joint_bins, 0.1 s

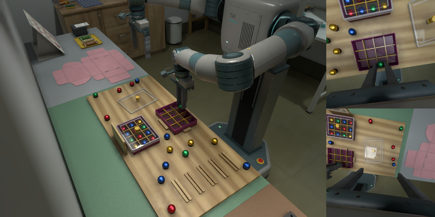R joints 96 57 -81 121 -80 100 -115, 500 -297 266, 0 0 -100, 0 -100 0, 128. L joints 93 14 -108 118 -95 74 -78, 449 -6 85, -1 1 -100, -3 -100 -1, 27. Torso joints 694. Base. Camera 965 698 791, -39 -66 -64, -85 53 -3

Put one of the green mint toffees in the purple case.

128 128 128 128 128 128 128 255 127 127 126 127 126 126 129 43 128 128 128 128
